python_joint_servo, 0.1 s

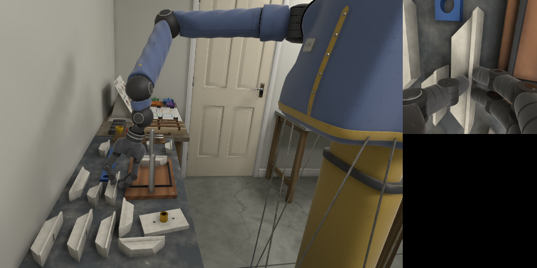R joints 88 32 -123 105 -51 -28 -21, 759 -153 51, 33 0 -95, -95 1 -33, 1, tips 0 -12 176, 15 12 178, -15 11 178. Torso joints 897. Camera 671 725 551, -22 -92 -33, -97 20 9
arm.servo_j([1.542, 0.556, -2.144, 1.836, -0.888, -0.488, -0.358])
arm.gripper.move(0.001)
arm.move_thumb(0.000, -0.012, 0.176)
arm.move_index(0.015, 0.012, 0.178)
arm.move_middle(-0.015, 0.011, 0.178)
torso.move(0.897)

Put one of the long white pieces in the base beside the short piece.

arm.servo_j([1.544, 0.574, -2.146, 1.841, -0.882, -0.488, -0.372])
arm.gripper.move(0.000)
arm.move_thumb(0.000, -0.003, 0.173)
arm.move_index(0.015, 0.005, 0.175)
arm.move_middle(-0.015, 0.004, 0.176)
